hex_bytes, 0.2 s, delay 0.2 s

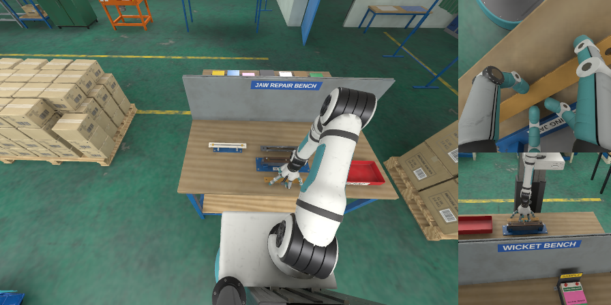R 343 936 432, 0 100 -1, 3 1 100, 34, tips 0 -27 133, 93 -31 143, 15 19 133, -14 19 133, -93 -31 143. Base. Camera 944, 0 83 56, 100 0 0

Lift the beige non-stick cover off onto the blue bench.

7FC7FE801800800800E1D80080080080E8077FF8008008008008008007EC7FF7E8800800800
